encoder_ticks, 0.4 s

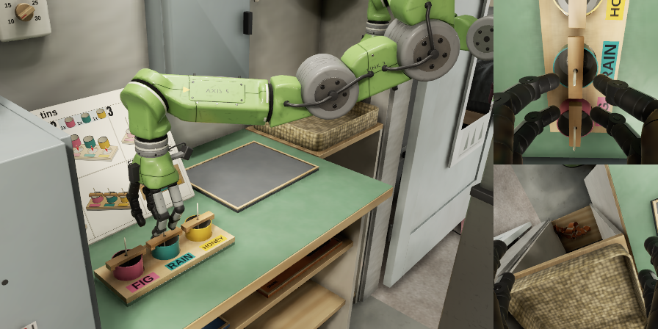R joints -8 -40 93 55 127 138 56, 426 -150 209, 0 0 -100, 20 98 0, 126, tips 18 -74 147, 18 74 147, -18 74 147, -18 -74 147. L joints 59 -10 65 40 37 -114 -12, 305 575 99, 0 2 -100, -99 -16 0, 31, tips 18 24 147, 18 -23 147, -18 -23 147, -18 23 147. Torso joints 813. Base. Camera -443 909 624, 72 -53 -45, -59 -81 1
1960,1588,3109,2679,3493,3623,2689,126,18,-74,147,18,74,147,-18,74,147,-18,-74,147,2720,1931,2782,2500,2472,751,1910,31,18,24,147,18,-23,147,-18,-23,147,-18,23,147,813,0,0,2048

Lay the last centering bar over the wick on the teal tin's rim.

1960,1589,3108,2678,3494,3623,2689,126,18,-74,147,18,74,147,-18,74,147,-18,-74,147,2723,1907,2916,2481,2559,607,1989,45,18,30,147,18,-30,147,-18,-30,147,-18,30,147,813,0,0,2048
